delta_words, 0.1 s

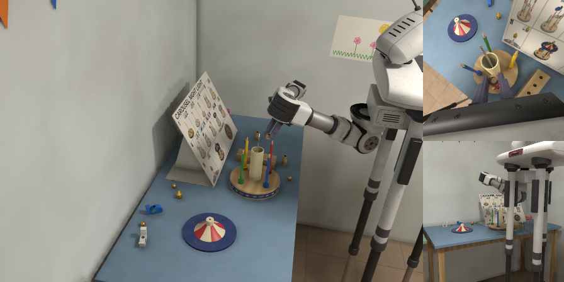R 273 871 1536, -48 82 -30, -53 0 85, 21. Base. Camera 1912, 1 51 86, 100 -3 0

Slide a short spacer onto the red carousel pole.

R right 13 down 3 away 1 close 21
